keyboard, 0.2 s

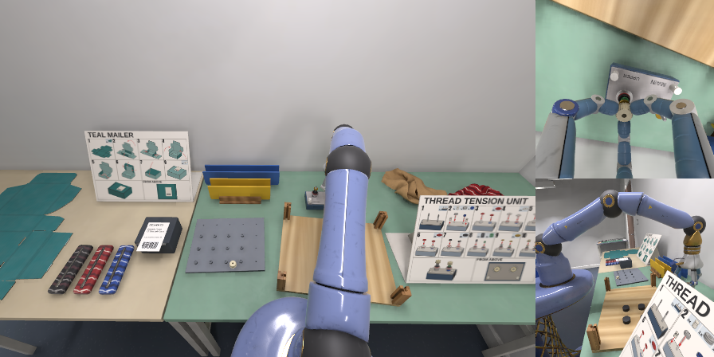R 258 698 674, 1 100 -1, -95 1 30, 18, tips 0 -18 132, 15 8 132, -15 7 132. Base. Camera 788, 0 69 72, 100 0 0

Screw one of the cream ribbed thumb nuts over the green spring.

> f3 w2 x15
